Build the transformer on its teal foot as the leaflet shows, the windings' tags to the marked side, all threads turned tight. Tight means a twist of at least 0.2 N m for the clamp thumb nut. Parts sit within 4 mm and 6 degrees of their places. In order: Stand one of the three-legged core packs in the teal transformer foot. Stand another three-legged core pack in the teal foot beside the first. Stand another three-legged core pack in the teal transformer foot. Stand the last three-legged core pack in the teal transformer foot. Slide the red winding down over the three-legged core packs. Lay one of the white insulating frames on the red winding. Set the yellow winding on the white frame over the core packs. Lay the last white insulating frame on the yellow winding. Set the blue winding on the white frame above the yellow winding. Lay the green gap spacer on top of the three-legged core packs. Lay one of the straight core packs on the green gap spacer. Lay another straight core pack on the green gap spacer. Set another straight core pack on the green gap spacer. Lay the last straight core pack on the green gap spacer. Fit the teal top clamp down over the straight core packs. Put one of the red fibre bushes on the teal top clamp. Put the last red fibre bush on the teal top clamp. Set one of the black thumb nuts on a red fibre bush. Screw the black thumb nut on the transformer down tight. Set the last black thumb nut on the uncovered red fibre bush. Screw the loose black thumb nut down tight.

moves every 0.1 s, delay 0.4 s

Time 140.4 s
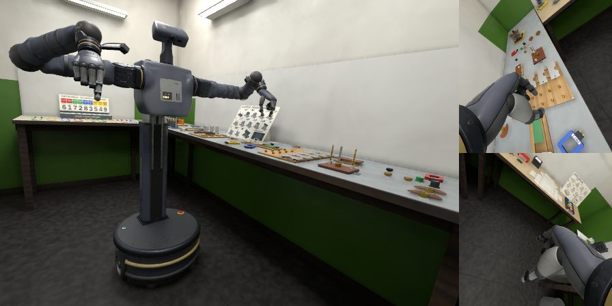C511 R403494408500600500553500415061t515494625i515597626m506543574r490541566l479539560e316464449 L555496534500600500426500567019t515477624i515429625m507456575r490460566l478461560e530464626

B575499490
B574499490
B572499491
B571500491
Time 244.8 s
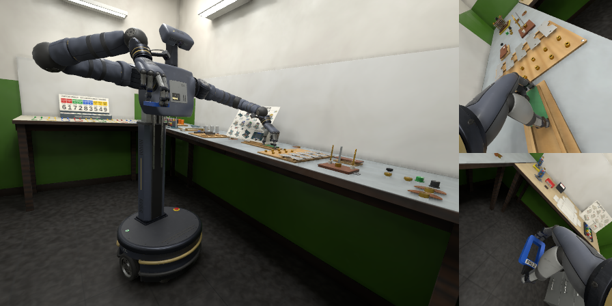C511 R439494425500600500573500432089t514494624i524598625m506598626r490543556l478542551e342464444 L565542570500600499438501578054t515500626i515405627m506456570r490460562l479460556e512480658

L500496500m500500497r500499497l500499498
L500491500
L500482500i500510502m500499497l500499498
L500471500r499499499
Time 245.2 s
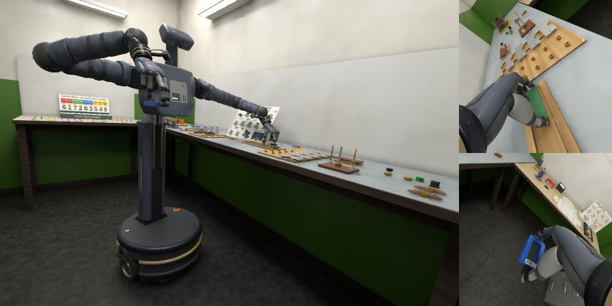C511 R439494425500600500573500432089t515494624i524598625m506598626r490543556l478542551e342464444 L565542570500600499438501578054t515500625i515405626m506456566r490460559l479460554e512480658

L500458500e500487503
L500447500e501484502
L500440501r500499499l500499499
L499439501500499500500
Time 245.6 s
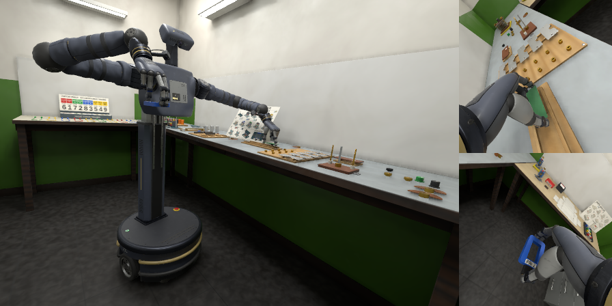C511 R439494425500600500573500432089t515494624i524598625m506598626r490543556l478542551e342464444 L565533570500600499438501578055t515500625i515405627m506455563r490459557l478459552e512478659

L495444506500495500500
L490451512500490500500
L483464522500484501500
L479477528501479501500
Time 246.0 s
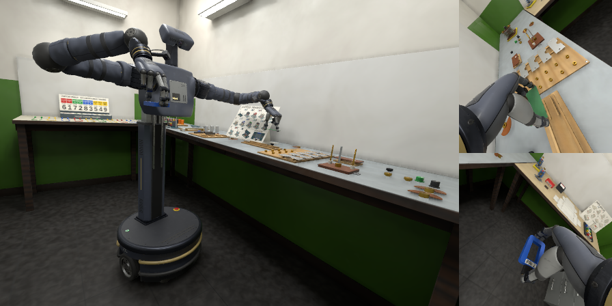C511 R439494425500600500573500432089t515494624i524598625m506598626r490543556l478542551e342464444 L565508570501600499437501578055t515500625i515405627m506455563r490458556l478458551e513472660

L479490528501479501500
L482497523500482501500
L487500516500488501500
L492500510501493501500
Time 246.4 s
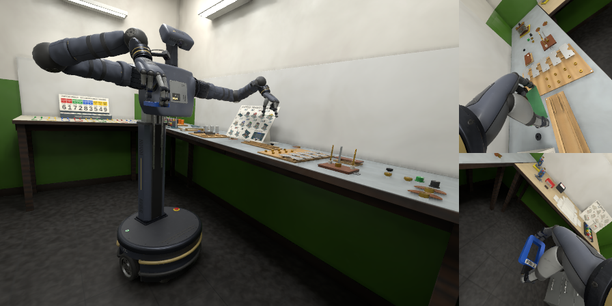C511 R439494425500600500573500432089t515494624i524598625m506598626r490543556l478542551e342464444 L557494580500600500419500559055t515500625i515405627m506455563r490458556l478458551e508467665

hold
L499500501500499500500
hold
hold
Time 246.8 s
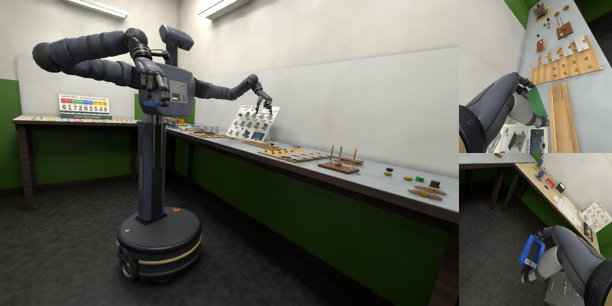C511 R439494425500600500573500432089t515494624i524598625m506598626r490543556l478542551e342464444 L553494586500600500411500546055t515500625i515405627m506455563r490458556l478458551e502465670

hold
B496500499
B489500498
L499500501 B480500497
B472500496
